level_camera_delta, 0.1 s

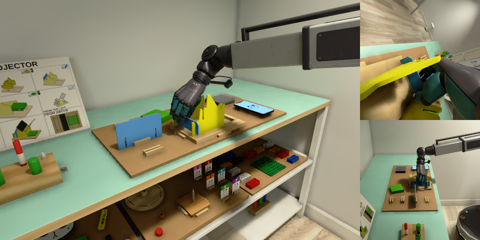R 7 319 756, -27 94 20, -57 2 -82, 34, tips 15 24 122, 21 76 123, 4 70 123, -13 72 119, -27 73 108. Base. Camera 1147, -1 39 92, 100 3 0

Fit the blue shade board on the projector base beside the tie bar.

R499499500500500500499t500499500i500497500m500500500r500500500l500500500
